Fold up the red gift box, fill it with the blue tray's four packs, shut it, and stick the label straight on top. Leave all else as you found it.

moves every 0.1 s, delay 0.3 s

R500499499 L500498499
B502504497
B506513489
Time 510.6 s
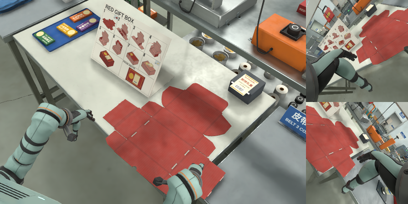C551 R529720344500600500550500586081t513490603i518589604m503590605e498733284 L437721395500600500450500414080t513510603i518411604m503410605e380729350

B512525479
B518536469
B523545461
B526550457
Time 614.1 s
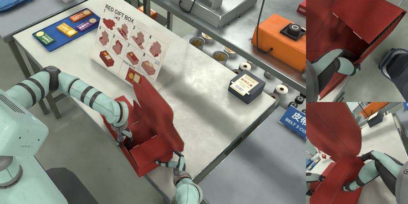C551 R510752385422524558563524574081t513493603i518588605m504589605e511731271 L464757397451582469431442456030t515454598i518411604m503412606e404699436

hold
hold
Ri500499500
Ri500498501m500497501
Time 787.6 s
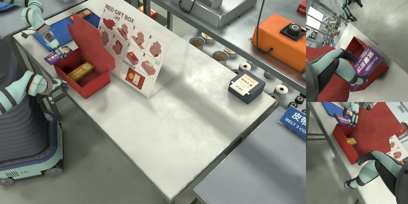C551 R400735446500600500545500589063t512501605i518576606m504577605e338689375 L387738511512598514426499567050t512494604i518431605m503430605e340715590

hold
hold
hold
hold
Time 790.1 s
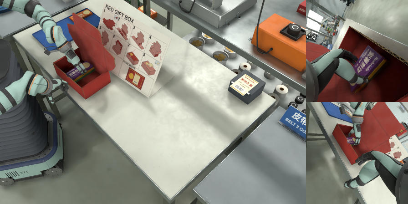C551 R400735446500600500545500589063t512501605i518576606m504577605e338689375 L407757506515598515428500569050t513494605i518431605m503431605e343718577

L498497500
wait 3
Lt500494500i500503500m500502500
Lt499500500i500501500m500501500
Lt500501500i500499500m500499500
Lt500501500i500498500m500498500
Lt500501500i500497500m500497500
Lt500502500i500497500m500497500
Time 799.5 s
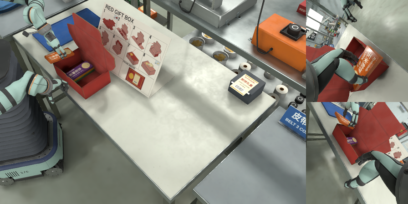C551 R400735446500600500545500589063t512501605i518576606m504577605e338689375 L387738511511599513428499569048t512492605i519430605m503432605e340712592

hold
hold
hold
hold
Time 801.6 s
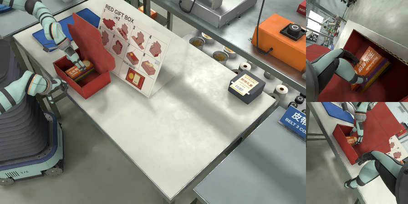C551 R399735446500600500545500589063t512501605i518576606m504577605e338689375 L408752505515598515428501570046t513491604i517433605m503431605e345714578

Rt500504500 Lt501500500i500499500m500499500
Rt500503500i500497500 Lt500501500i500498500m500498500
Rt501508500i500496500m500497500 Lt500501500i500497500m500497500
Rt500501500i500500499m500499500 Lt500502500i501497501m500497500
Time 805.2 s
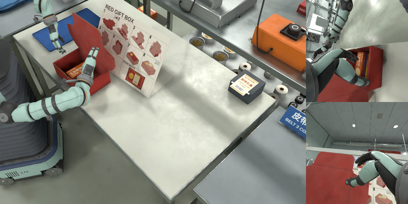C551 R434710479495531595549418529053t513507605i517572606m504573606e356729419 L389735523533594507482498598063t513499604i518422605m504423605e336704606

B499458535
B499450542
B499444547
B499439551
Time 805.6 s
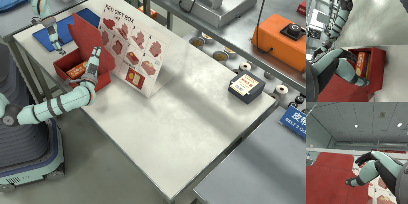C551 R437710479489531594547418533053t513507605i517572606m504573606e363729413 L389735520533594510475499597063t513499604i518422605m504423605e332704599

B500436554
B500434557
B500433557
B500434556
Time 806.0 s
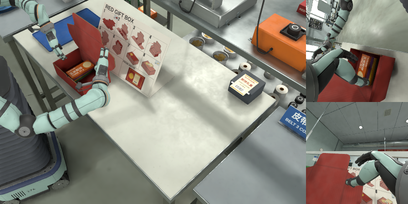C551 R445710477475531592541418539053t513507605i517572606m504573606e380729402 L391735510531594514461499592063t513499604i518422605m504423605e323704582

B500436554
B499440551
B499445546
L498499501 B499452540
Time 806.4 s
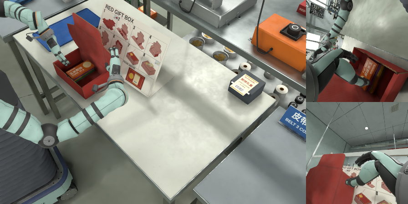C551 R454710477459531586534418546053t513507605i517572606m504573606e402729392 L395735500528594520446498584063t513499604i518422605m504423605e315704559

B499460534
B499469527
B500478518
B500488510
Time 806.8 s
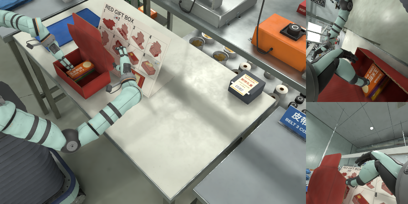C551 R461710477448531580528418550053t513507605i517572606m504573606e422729387 L399735493525594523435498576063t513499604i518422605m504423605e312704539

hold
hold
hold
hold
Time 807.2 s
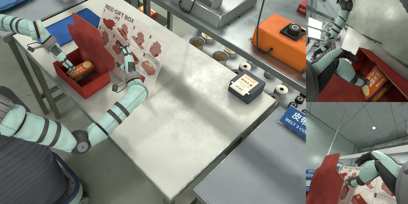C551 R464710478444531577525418551053t513507605i517572606m504573606e431729386 L401735491523594525431498573063t513499604i518422605m504423605e312704531

R500499498501500500500
R500499499
hold
hold
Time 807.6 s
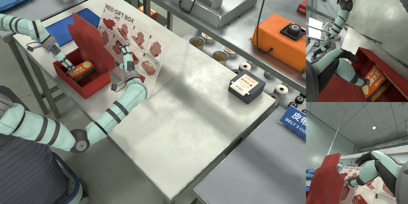C551 R463710479444531577525418551053t513507605i517572606m504573606e431729386 L401735491524594524431498573063t513499604i518422605m504423605e312704531

R481498512499500500500 L505505493t500497500i500502500m500502500
R465498524499500501500 L512511486t500491500i500508500m500508500
R465498533 L515512484t500487500i500512500m500512500
R473498535 L514511485500501500500t500487500i500512500m500512500
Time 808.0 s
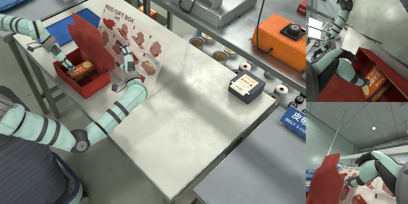C551 R462710480444531577525418551053t513507605i517572606m504573606e431729386 L401735491524594525431498573063t513499604i518422605m504423605e312704531

R485498523 L508506491t500497500i500502500m500501500
R494498508500501500500 Lt501487498i500508499m500504499
R498498500 L499499499t500498500i500505500m500504500
Lt499498500i500504500
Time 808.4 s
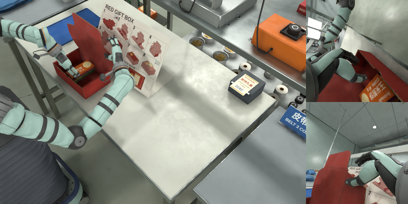C551 R449710493444531577526418551053t513507605i517572606m504573606e426732392 L408741484523594524432498573038t513486604i518435605m504435605e319708527

Lt500496500i500504500m500502500
Lt501481495i500512497m500505498
Rt500499500m500499500 Lt500496499i500503499m500502499
Lt499507501i500495501m500500501
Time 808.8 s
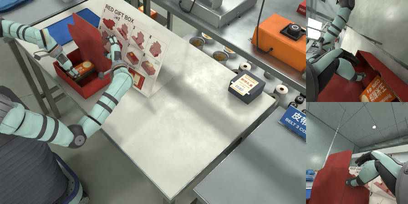C551 R449710494445531577526418551053t513507605i517572606m504573606e425732393 L408741484524594524432498573030t513482604i517440605m504438605e320709526

hold
hold
Li500499500
hold
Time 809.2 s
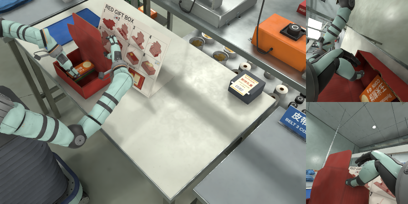C551 R449710494445531577526418551054t513506605i517572606m504572606e425732393 L408741484524594524432498573024t513477603i518442605m504440605e320709526

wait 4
R491498506 L499507499
R484498513 L498515499
R481498516 L498517500
R482498515501500499500 L498516500
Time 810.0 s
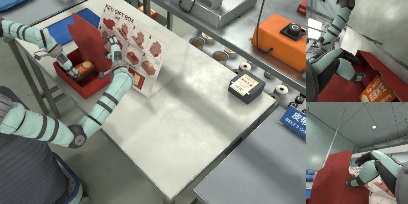C551 R449710494445531577526418551054t513506605i517572606m504572606e425732393 L408741484524594524432498573030t512482604i518440605m504440605e320709526

R488498509505499494500 L498510500
R495497502510497489500
R497497498512497488500
R497497497513498488500
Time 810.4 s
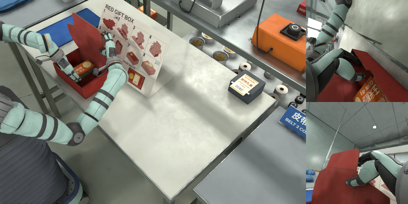C551 R442710501445530578526418551054t513506605i517572606m504572606e422734397 L408749484524594524432498573030t512482604i518440605m504440605e318713524

R497497497513499487500i501499500
R496497498512499487500
R496498497512500486500t496501499i502499499
R496498496513501486500t493502499
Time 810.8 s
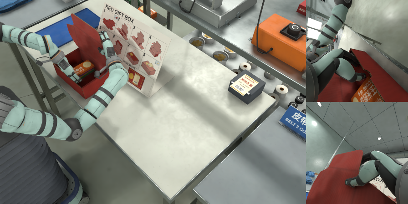C551 R440709501446527580511409539054t514506605i517572606m504572606e420734403 L407750484524594524432498573030t512482604i518440605m504440605e318713524

R495499496512502486500t490503499
R495499497512503485500t487504499i502502500 Li501500500
R495499497512503484500
R495499497511503484500
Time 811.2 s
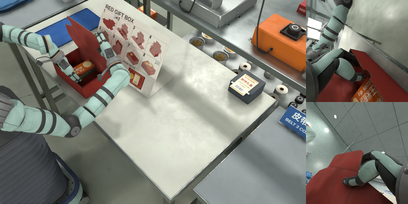C551 R439709500451522585490402519055t521504604i518571605m504572606e418734406 L407750484524594524432498573030t512482604i517440605m504440605e318713524

R495500498510503483500
R495500499509503482500
R495500499508503481500
R494500499508503481500 Li501499501
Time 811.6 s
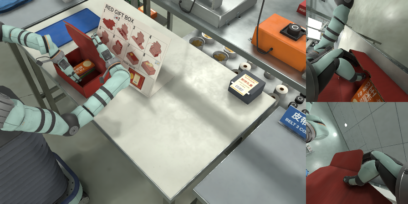C551 R438709499459517589470405504052t521508604i518572605m504572606e416734408 L407750484524594524432498573030t512482604i517440605m504440605e318713524

R494501499508503482500
R494502499507502482500t490495501i499498501 Li501498500
R495502499506502481500t490492501i498497502 Li501499500
R495502500506502481500t491491501i497496502
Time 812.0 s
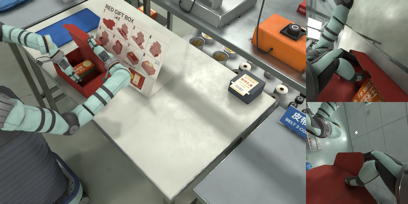C551 R436710498466515593447415495051t516508604i519573605m504572606e416734409 L408750484524594524432498573030t512482604i518440605m504440605e318713524

R496503499505502482500t491489499i499496501 Li501499500
R496504499505501482500t491490497i502498500
R496504499505501481500i505501499
R497504499504501481500
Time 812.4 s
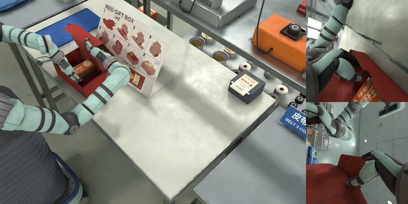C551 R434711498473514595427433489053t511506606i515571606m504572606e416734409 L407750484524594524432498573030t512482604i518439606m504440605e318713524

R497504499503501481500
R497504499503501481500
R497504499503500482500
R498504499503500482500t496496499i499502500
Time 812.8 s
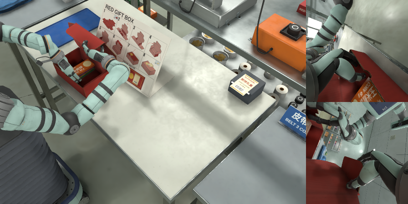C551 R433713498478513597413452487057t507502605i517570606m504572606e417733408 L407750484524594524432498573030t512482604i518439605m504440605e318713524

R498503500503500481500i498503500
R498503500503500483500t495496498i498504499
R499502499502499489500i500503499
R501500497i501500500
